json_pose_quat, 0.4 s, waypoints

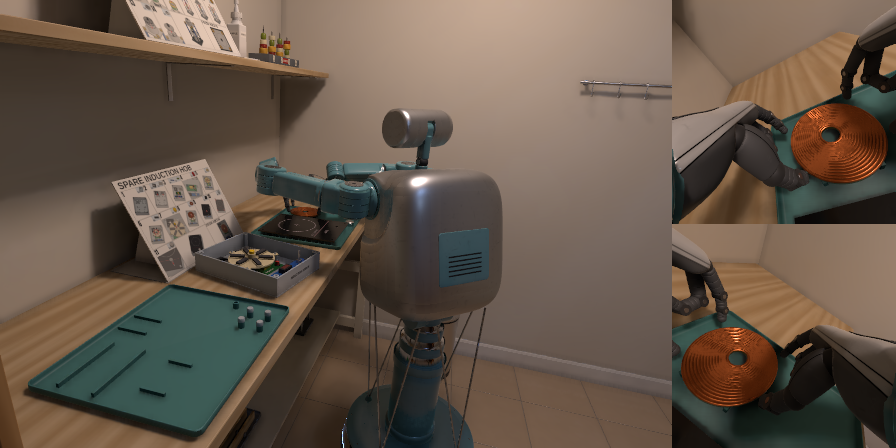R 621 111 40, 15 21 -97, 84 -55 1, 40, tips 17 6 125, 21 88 126, 5 34 76. L 691 228 41, -11 -23 -97, -88 47 -1, 40, tips 16 -7 125, 21 -89 126, 6 -35 76. Base. Camera -875 766 529, 85 -42 -32, -42 -91 6
{"right": {"position": [0.621, 0.111, 0.040], "rotation": [0.059, -0.872, -0.472, -0.117], "gripper": 0.040, "thumb": [0.017, 0.006, 0.125], "index": [0.021, 0.088, 0.126], "middle": [0.005, 0.034, 0.076]}, "left": {"position": [0.691, 0.228, 0.041], "rotation": [0.108, 0.510, -0.850, 0.072], "gripper": 0.040, "thumb": [0.016, -0.007, 0.125], "index": [0.021, -0.089, 0.126], "middle": [0.006, -0.035, 0.076]}, "base": [0.000, 0.000, 0.000]}

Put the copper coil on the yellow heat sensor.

{"right": {"position": [0.621, 0.112, 0.022], "rotation": [0.058, -0.872, -0.472, -0.116], "gripper": 0.039, "thumb": [0.017, 0.006, 0.124], "index": [0.021, 0.088, 0.125]}, "left": {"position": [0.690, 0.228, 0.022], "index": [0.021, -0.088, 0.126], "middle": [0.005, -0.034, 0.077]}}
